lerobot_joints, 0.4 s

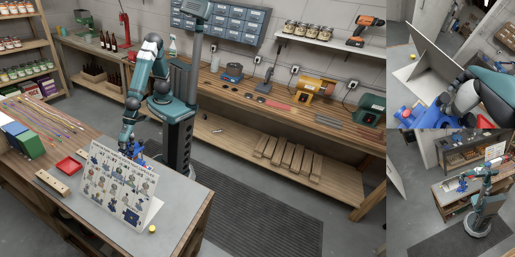R joints -30 15 122 5 12, 494 274 239, -5 12 -99, 94 35 0, 22, tips 11 18 124, 15 67 125, 6 43 74. Torso joints 675. Base. Camera 856 1004 1008, -60 -52 -61, -70 70 9
{"j1.pos": -29.9, "j2.pos": 15.4, "j3.pos": 121.8, "j4.pos": 5.4, "j5.pos": 11.8, "grip.pos": 23, "thumb_x.pos": 10.8, "thumb_y.pos": 18.4, "thumb_z.pos": 124.4, "index_x.pos": 15.3, "index_y.pos": 67.3, "index_z.pos": 125.2, "middle_x.pos": 5.8, "middle_y.pos": 43.1, "middle_z.pos": 74.2, "t1.pos": 674.5, "forward.pos": 0.0, "left.pos": 0.0, "turn_left.pos": 0.0}

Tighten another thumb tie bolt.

{"j1.pos": -30.6, "j2.pos": 14.5, "j3.pos": 123.6, "j4.pos": 4.2, "j5.pos": 11.9, "grip.pos": 14, "thumb_x.pos": 17.7, "thumb_y.pos": 28.0, "thumb_z.pos": 123.5, "index_x.pos": 15.3, "index_y.pos": 68.6, "index_z.pos": 125.2, "middle_x.pos": 5.7, "middle_y.pos": 43.2, "middle_z.pos": 74.4, "t1.pos": 674.5, "forward.pos": -0.2, "left.pos": 0.0, "turn_left.pos": 0.0}
